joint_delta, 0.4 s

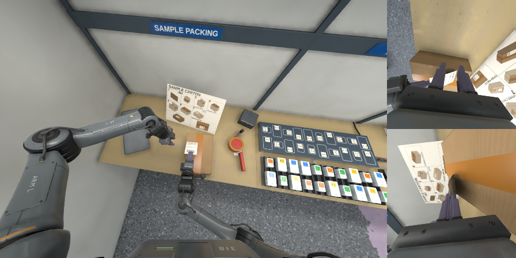R joints -8 -3 -61 78 65 -12 -81, 389 19 964, 90 -9 -42, -42 4 -91, 0. L joints 70 34 -101 89 -59 -8 47, 460 133 1004, -2 -20 -98, 100 -10 0, 30. Torso joints 656. Base. Head 0 67. Camera 218 0 1765, 39 0 -92, 0 -100 0

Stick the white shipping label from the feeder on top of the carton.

R492485503427491539552499 L475397489436513476536500 B500500500
